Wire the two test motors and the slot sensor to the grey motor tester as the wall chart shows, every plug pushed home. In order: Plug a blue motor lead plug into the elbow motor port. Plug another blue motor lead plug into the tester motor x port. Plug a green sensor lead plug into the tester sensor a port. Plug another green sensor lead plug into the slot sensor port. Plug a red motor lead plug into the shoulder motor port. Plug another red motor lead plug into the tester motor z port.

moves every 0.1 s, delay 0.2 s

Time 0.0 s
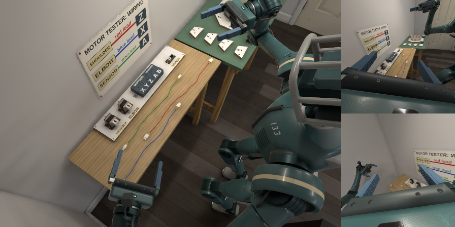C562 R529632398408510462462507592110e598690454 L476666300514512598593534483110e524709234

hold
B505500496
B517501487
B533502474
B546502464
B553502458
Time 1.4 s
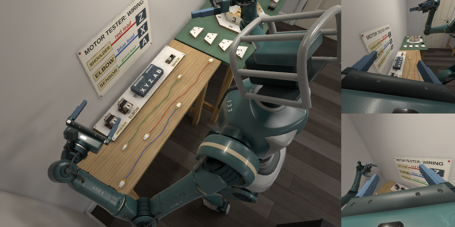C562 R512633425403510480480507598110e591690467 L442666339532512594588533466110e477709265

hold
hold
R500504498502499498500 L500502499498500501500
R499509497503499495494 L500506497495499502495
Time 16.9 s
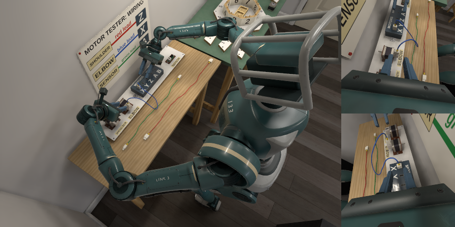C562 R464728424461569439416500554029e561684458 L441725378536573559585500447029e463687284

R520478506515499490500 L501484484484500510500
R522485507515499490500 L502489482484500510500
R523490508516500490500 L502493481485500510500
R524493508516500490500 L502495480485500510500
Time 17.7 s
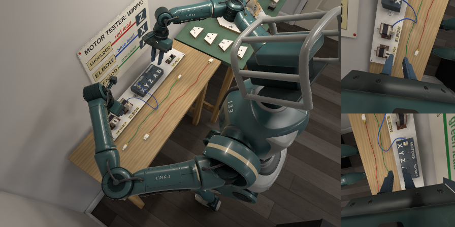C562 R480712430483595474415499553026e564661460 L442713364513597523585501448026e462670283

R525503508516499490500 L503503480485500509500
R524505508516499489500 L502505481484500509500
R523507507515500489500 L502506482484500510500
R521509507515500490500 L502509482485500510500
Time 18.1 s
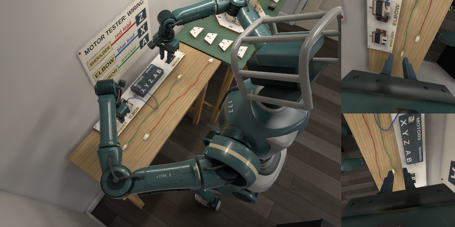C562 R493713435498600499415499553026e565654459 L444713354497600497585501447026e462666283

R520512507515500490500 L502512484485501510500e500491508
R517516506515500490500 L501516485485500510500e500488513
R515520506515500490500 L500519487485500510500e500490517
R512524506516500490500 L500524490485500509500e500492523
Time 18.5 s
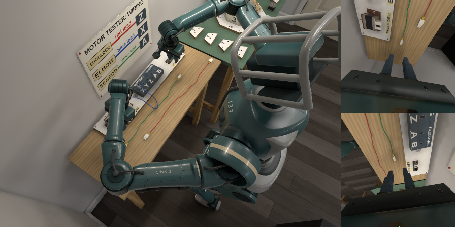C562 R502717438513597522415500553026e562651457 L445717346483595474585501447026e462664286

R510529505516500490500 L500528492485500509500e500494528
R507529504514500491500 L500528493486500509500e501498531
R506527503513500492500 L500526494487500508500
R505521502510499494500 L500520495490501507500
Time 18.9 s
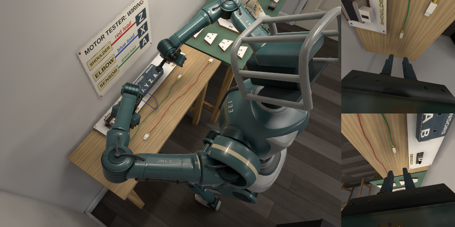C562 R508727440527586543415500553026e554653453 L445727342470584454585501447026e462660295

R503514502507499496500 L500513497493501505500
R502508501504500497500 L500507498496500502500
hold
L500501500500500500500
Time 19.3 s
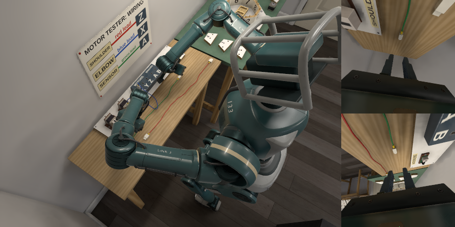C562 R510735442533576555415500552026e547659448 L445735340463573442584501446026e462663305

hold
hold
R500500500
hold
R500501500 L499500501
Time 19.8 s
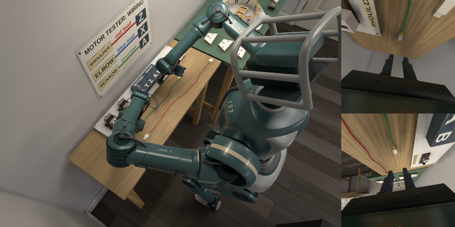C562 R510737442535574557415500552026e546659447 L445736339462571441584500446026e462664306

hold
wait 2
R499506500 L500505500
R499513500500501500500 L500512501500499500500
R499521500 L499519502500498500500
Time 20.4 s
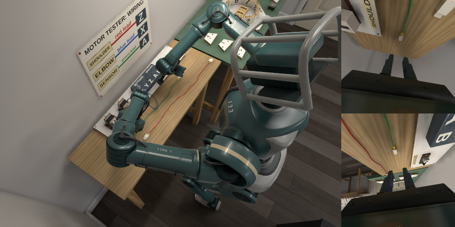C562 R510737442535574557415500552026e546660447 L444736340462571441584500446026e462664306

R499524500500501501500 L499522503500498500500
R499522500 L499520502
R499518500 L499517502
R500516500499501500500 L500515501500500500500
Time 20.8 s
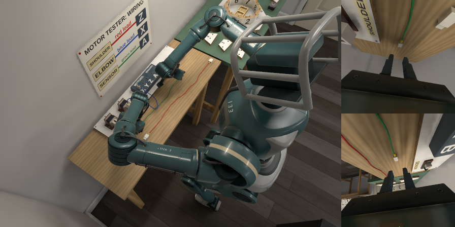C562 R510743442536574556415500553026e544665446 L444742340463571440585500448026e462668308

R500515500 L500514500
R500513500500500500500 L500512500
R500510500 L500510500
R500506500 L500506500
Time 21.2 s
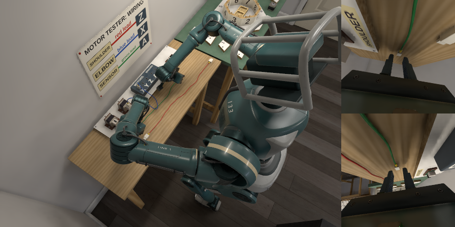C562 R510752442536575555416500554026e543669445 L444750341464571439586500449026e462673311

hold
hold
R500500500500500500474 L500500500500500499474
hold
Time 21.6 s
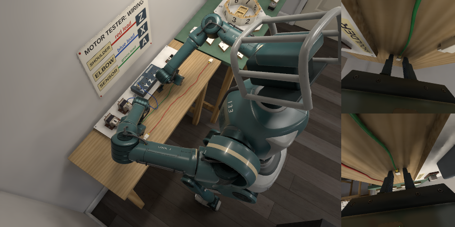C562 R510755442536575556416500554026e542671445 L444753341463571439586500449026e463674311

hold
hold
hold
hold
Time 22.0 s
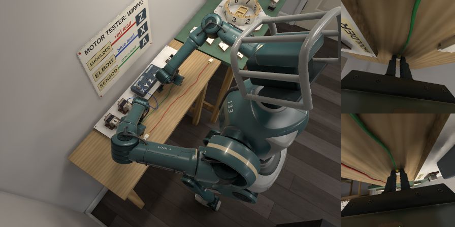C562 R510755442536575556416500554011e542671445 L444753341464571439586500449011e463674311

R503493498 L503493498
R508484495 L508484495
R514474490499500501500 L514474491
R521468486498500501500 L520468486501499500500
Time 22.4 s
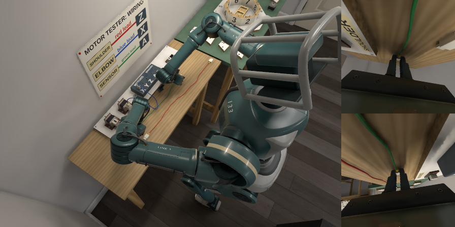C562 R510753441536575556416500554011e542670445 L445751340464571439586500448011e462674311

R529466481496500502500e520472514 L529467482504499498500
R532467478493500504500 L535468481507500495500
R526462483489500507500 L530464489511500492500e502471465
R515457490485501509500 L522459499513500491500e506464469
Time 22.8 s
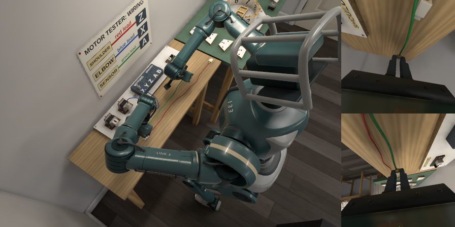C562 R520740435533578553415500553011e548661450 L455738334465574443586500448011e461666302

R505460498484501510500 L515460512515499490500
R498466504484500510500 L510465520516499489500
R494475509484500510500 L507473529516500489500
R492483513484500510500 L507482537516500490500
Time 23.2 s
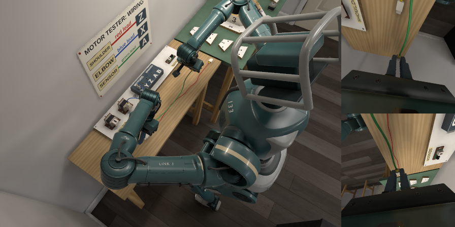C562 R526723431521591534416499554011e566651459 L464722336476589460586500448011e463654288

R491489516484500510500 L508490545515500490500
R490491517484500510500 L508495549516501489500
R489494517484500510500 L508498551516501489500
R489495518484499510500 L509499553517500490500
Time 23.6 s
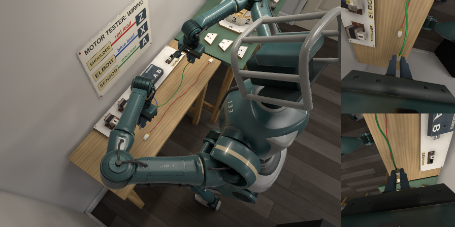C562 R522716437507599511416500554011e582652465 L467715353490598482585499448011e464652288

R489497519484499511500 L509499554517500490500
R489498519484500511500 L508499554517500490500
R488498519484500510500 L508499554516500490500
R488497519484500510500e512510502 L508499554516500490500
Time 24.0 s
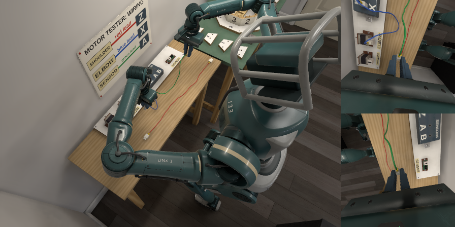C562 R517714444492599487415500553011e594658468 L470714375505600506585499447011e462657296

R488497519484500511500e511508501 L508498554517500490500
R489497519484500511500 L508497553517500490500
R489498519484500510500 L508498553517500490500
R489498520484500510500 L508497554517500489500
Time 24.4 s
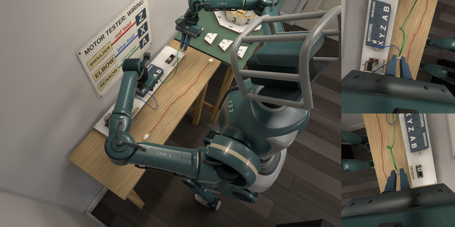C562 R512713453477591464415500553011e599662469 L473713398519594530585500447011e462663306

R489503520484500511500 L508499554517500489500
R489511519485500511500 L508503552516500490500
R491528514488500508500 L506519542513500492500
R494542509492500505500 L504535530510499495500
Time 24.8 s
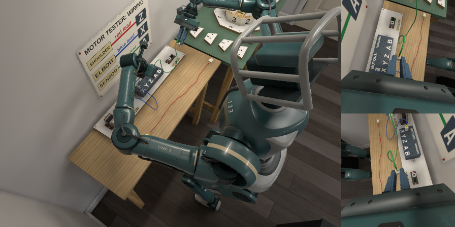C562 R507713461465575444415500553011e599668470 L476712421533580551584499447011e464672317

R497546505496500502500 L502542516506499497500
R499542501 L501541505
R500532500 L501532500
R500522499 L500522500
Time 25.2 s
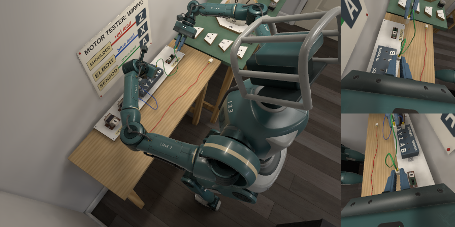C562 R505730465460566436415500553011e595677469 L477726432538571560585500447011e468685324

R500515500 L500515500
R501512500 L500513500
R500507500e497498500
R500502500e499497500 L500502499
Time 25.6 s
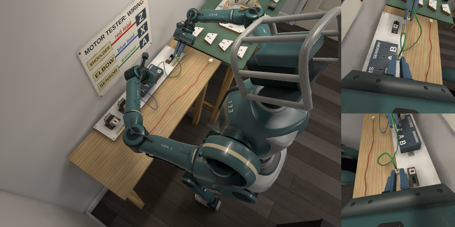C562 R505739465460566437415500553011e593682469 L478735432537571560585500447011e469690325

hold
hold
hold
R495500502 L496500504
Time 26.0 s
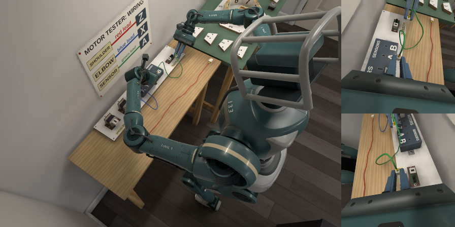C562 R505740464460567437415500553011e592681469 L478736431537571560585500447011e470691325

R489500505 L491501508
R483500508500501500500 L485502513
R481500509 L483502515
R483500508 L486501513
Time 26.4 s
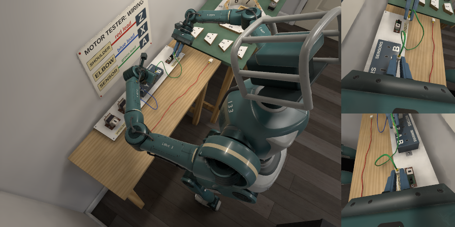C562 R502740466460567437415500553011e589682468 L475737433537571560585500447011e471691327

R488501506 L490501509
R494503503 L494503505
R498505501500501500500 L498504502
R499506500 L500506500
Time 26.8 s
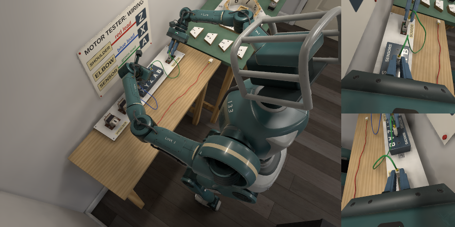C562 R496740469460567437416500554011e581683467 L469737438538571560585500447011e475691335

R500507500 L500507500
R500508500 L500509500
R500510501 L500512500
R500512501 L500515500
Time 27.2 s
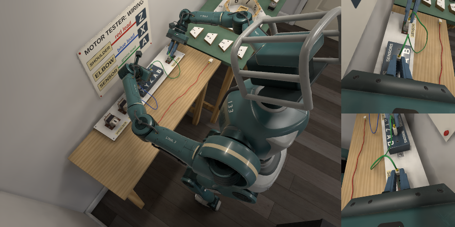C562 R495743469459566437416500555011e580685466 L469739438537571560585500447011e476692336

R501515501 L500517500
R501514500 L500515500
hold
hold
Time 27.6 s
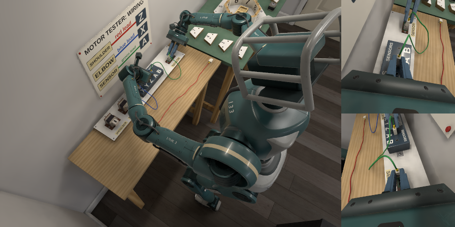C562 R495745469458565437416499555011e579686466 L469741438538569561585501447011e476693336

hold
R500504500 L500506500
R500499500 L500500500
R501498500 L500498500
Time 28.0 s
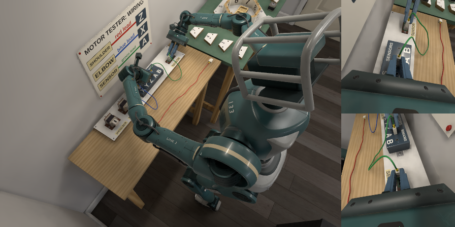C562 R495745469458565437416499555011e579687466 L469741438538569561585501447011e476694336

hold
hold
R501498500500500500515 L500498500500500500515
hold
